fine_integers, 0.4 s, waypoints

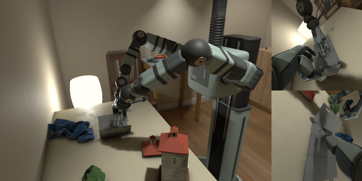R 518 -138 10, -10 -12 -99, 60 79 -15, 23, tips 46 87 62, 23 122 80, 4 125 90, -15 122 82. L 548 -10 92, -1 -6 -100, -27 96 -5, 28, tips 13 -11 91, 13 -68 91, 5 -36 62, -9 -34 56. Base. Camera 721 756 568, -29 -87 -40, -94 33 -5
51818,-13799,985,-9846,-29185,2211,2344,4627,8713,6236,2255,12159,8037,362,12475,8990,-1499,12186,8213,54775,-1000,9158,4245,-30900,904,2808,1292,-1143,9056,1316,-6772,9114,529,-3649,6241,-875,-3357,5581,0,0,0

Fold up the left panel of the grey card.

52161,-14572,3328,-8038,-29864,1443,2417,4687,8708,6236,2308,12161,7989,377,12747,8753,-1457,12199,8208,51126,-1329,8893,8647,-29753,-102,2852,1299,-1150,9055,1310,-6758,9156,530,-3652,6229,-874,-3357,5591,0,0,0
